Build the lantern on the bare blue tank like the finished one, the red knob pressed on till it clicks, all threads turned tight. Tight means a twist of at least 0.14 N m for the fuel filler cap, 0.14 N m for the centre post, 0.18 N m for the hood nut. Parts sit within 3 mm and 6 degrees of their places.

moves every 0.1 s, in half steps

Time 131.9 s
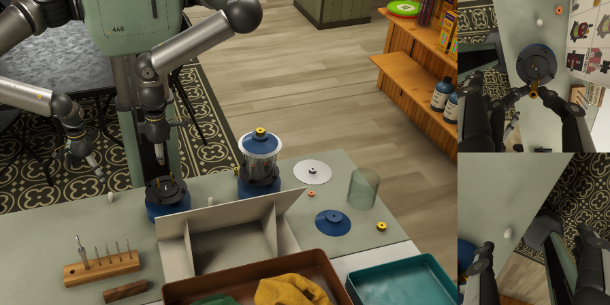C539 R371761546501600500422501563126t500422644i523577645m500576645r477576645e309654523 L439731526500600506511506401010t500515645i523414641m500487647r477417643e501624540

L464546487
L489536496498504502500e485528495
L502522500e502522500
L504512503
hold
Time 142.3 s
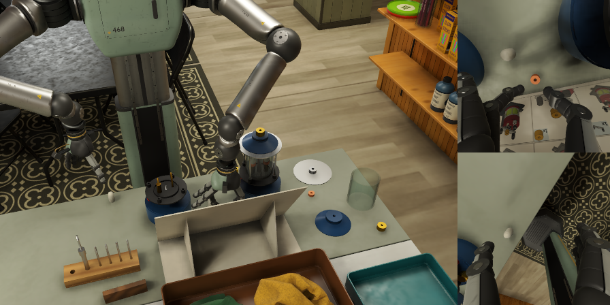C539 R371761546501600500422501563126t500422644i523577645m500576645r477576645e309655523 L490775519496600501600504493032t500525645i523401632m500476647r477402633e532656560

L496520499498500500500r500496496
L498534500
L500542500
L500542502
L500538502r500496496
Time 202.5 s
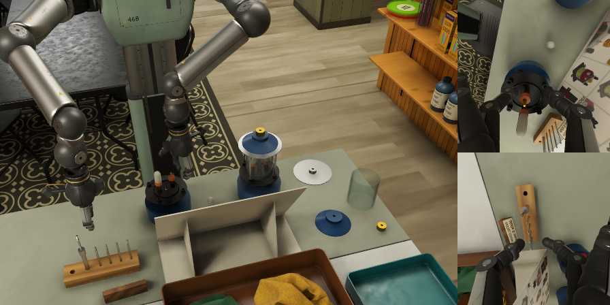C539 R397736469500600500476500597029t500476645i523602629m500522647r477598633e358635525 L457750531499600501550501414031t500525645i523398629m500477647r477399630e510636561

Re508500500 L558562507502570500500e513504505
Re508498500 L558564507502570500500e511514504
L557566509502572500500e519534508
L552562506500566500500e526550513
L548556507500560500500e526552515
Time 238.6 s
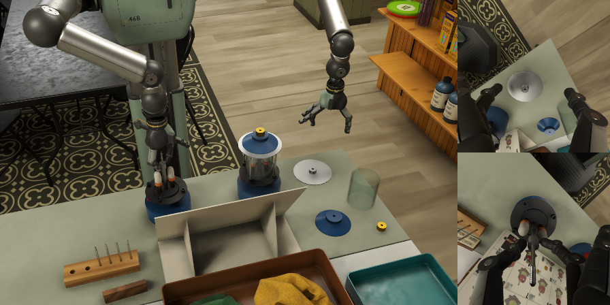C539 R440736525500600500540500591022t500479645i523602630m500519646r477602629e379624525 L582751594500600501592500462106t500563645i523398629m500439647r477399631e569638654

R497500504500380500500
R496500501500380500500
R495502503500382500500i500501499e522464510
R496502501500382500500
R498502502500382500500i500502498
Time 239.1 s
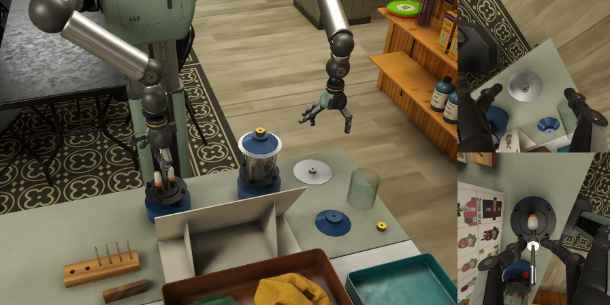C539 R440735526500600500436500577022t500479645i523601631m500519646r477603629e384615528 L582751594500600501593500462106t500563645i523398629m500439647r477399631e569639654

R498502502500382498500e524464515
R496500501500386498500e516474511
R496500501500386500500e509486506
R496502501500386500500e502498500
R496502499500388500500
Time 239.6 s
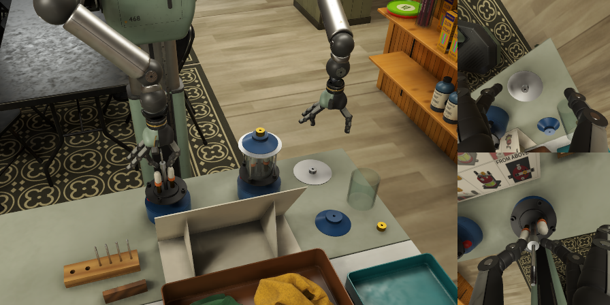C539 R440735525500600500400500491022t500479645i523601631m500519646r477603629e387611530 L582751594500600500593500462106t500563645i523398629m500439647r477399631e569638654

R498502502500388500500e502496502
R500500502500386498500t500503500i500502498m500498500e500496502
R496502501500386498500t500504500m500496500e494500499
R496500499498408500500t500504500
R496502501500454500500t500504500m500496500e500500500
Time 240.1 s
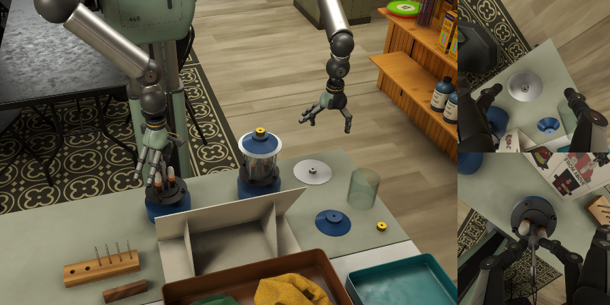C539 R440735525500600499457500410017t500482645i523600631m500516646r477603629e388610530 L582751594500600500593500462106t500563645i523398629m500439647r477399631e569639654

R498500502500488500500t500499500m500496500e493506497
Rt500504499i500502498m500494498e489512494
R498502502500524500500t500510496i500499501m500486494r500496503e476528487
R498502502500570500500t500515494i500495504m500479490r500493506e469542484
R498502502500606500500i500493505
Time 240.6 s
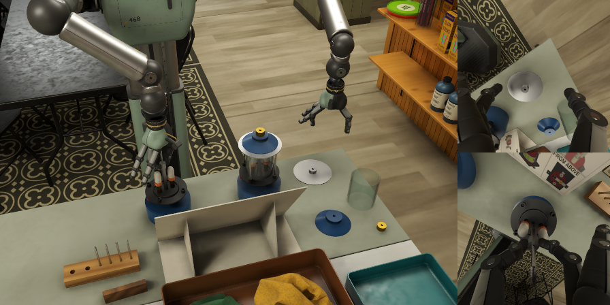C539 R440736525500600500430500428013t500483644i523597634m500514646r477598633e383617527 L582751594500600501592500462106t500563645i523398629m500439647r477399631e569639654

R498500502500618500500t500515494i500493506r500494505
R498500502498618500500i500493505m500480491r500494505
R500500502498618500500i500493504r500493505
R498500502500618500500i500493504
R498500502500620498500e487522495
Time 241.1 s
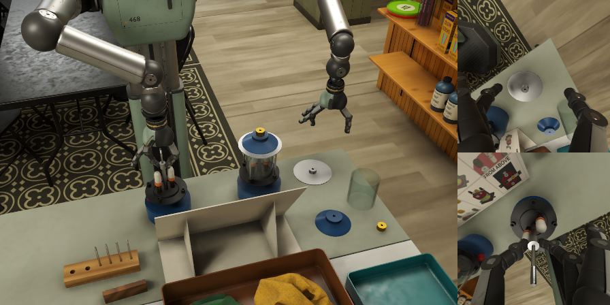C539 R440736526500600500404500529013t500484644i523586641m500514646r477588641e377626525 L582751594500600500593500462106t500563645i523398629m500439647r477399631e569639654

R498500502500620498500t500514494i500493504
R498500502500620500500e496518499
R498500502500620500500e496510499
R498500502500618500500
R498500502500620500500
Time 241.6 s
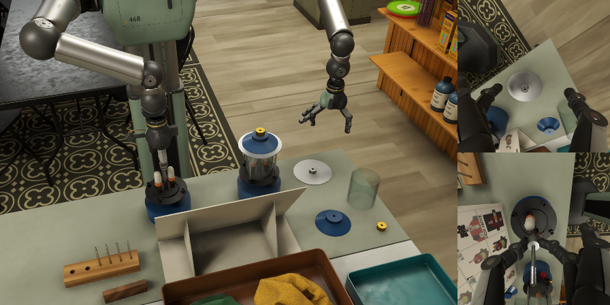C539 R440736525500600500484500599013t500484644i523581644m500514646r477586642e375632524 L582751594500600500593500462106t500563645i523398629m500439647r477399631e569639654

R498500502500620500500
R498500502500618500500
R498500502500618500500e502502498
R500500502500620500500e504492501 Le498500498
R499500504500618500500e504492501
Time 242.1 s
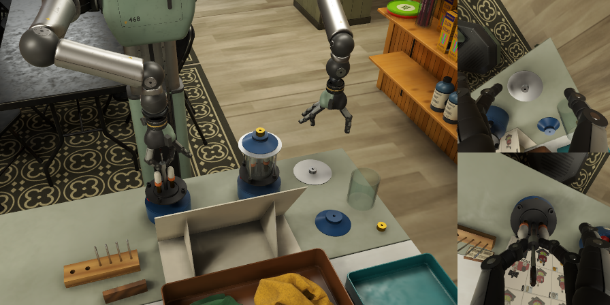C539 R440736525500600500581500558013t500484644i523581644m500514646r477586642e373637524 L582751594500600500592500462106t500563645i523398629m500439647r477399631e569639654

R497500504500618498500e500494498
R500500502500620498500e500500498
R500500502500620500500e502500500 Le498502498
R499500504500618500500e506492499
R500500502500596500500t500508497m500488495r500501499e506488499
